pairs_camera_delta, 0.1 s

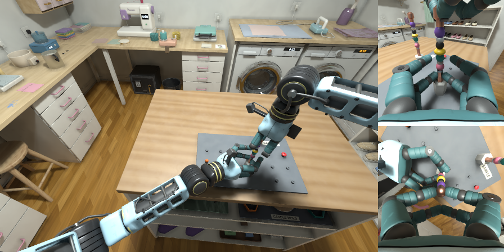R 229 67 506, 0 69 72, 71 -51 49, 9, tips 19 -13 107, 19 13 108, -19 5 106, -19 -5 106. L 215 106 562, 90 -23 37, 42 65 -63, 32, tips 19 24 131, 19 -24 131, -19 -13 129, -19 9 128. Base. Camera 561, 0 -69 -72

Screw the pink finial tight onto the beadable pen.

R: position x=-4 y=+2 z=-3 rotation rx=+0.2 ry=+8.7 rz=+9.0 grip=-9 thumb thumb_x=+0 thumb_y=+11 thumb_z=-9 index index_x=+0 index_y=-18 index_z=-15 middle middle_x=+0 middle_y=-15 middle_z=-14 ring ring_x=+0 ring_y=+15 ring_z=-14 | L: position x=+0 y=+0 z=+0 grip=-1 thumb thumb_x=+0 thumb_y=+0 thumb_z=+0 index index_x=+0 index_y=+0 index_z=+0 middle middle_x=+0 middle_y=+15 middle_z=-7 ring ring_x=+0 ring_y=-13 ring_z=-7 | base forward=+0 left=+0 turn_left=+0.0
